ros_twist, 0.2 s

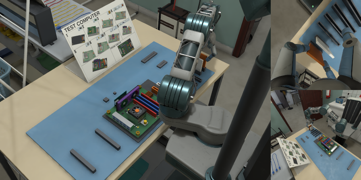R 367 -405 97, 0 0 -100, 100 -1 0, 63, tips 0 -40 156, 109 0 149, 0 42 157, -107 0 152. Base. Camera -167 724 1070, 46 -52 -72, -75 -66 1

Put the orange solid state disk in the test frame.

twist: {linear: {x: 0.000, y: 0.000, z: 0.071}, angular: {x: 0.00, y: 0.00, z: 0.00}}
gripper: {position: 0.048}
thumb: {thumb_x: 0.000, thumb_y: 0.000, thumb_z: 0.000}
index: {index_x: -0.005, index_y: 0.000, index_z: 0.004}
middle: {middle_x: 0.000, middle_y: 0.000, middle_z: 0.000}
ring: {ring_x: 0.005, ring_y: 0.000, ring_z: 0.001}
cmd_vel: {linear: {x: 0.000, y: 0.000}, angular: {z: 0.00}}
